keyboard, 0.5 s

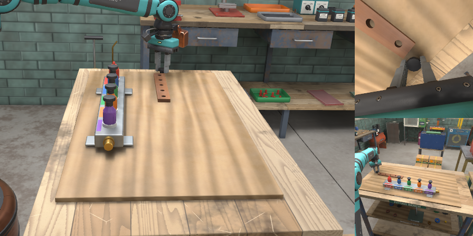R -34 491 1603, 0 100 0, -84 0 54, 28. Camera 525, 2 40 92, 100 -5 0

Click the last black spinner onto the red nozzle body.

> a5 r41 s9 e6 x11
